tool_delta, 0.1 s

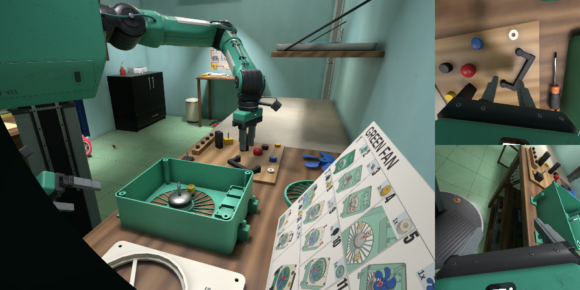R -360 361 541, 53 57 63, 79 -61 -11, 110. L 97 305 766, 0 100 -1, -63 -1 -77, 40. Base. Camera 1153, 0 37 93, 100 1 0

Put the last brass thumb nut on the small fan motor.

R500500500 L487448508500500473500 B500500500
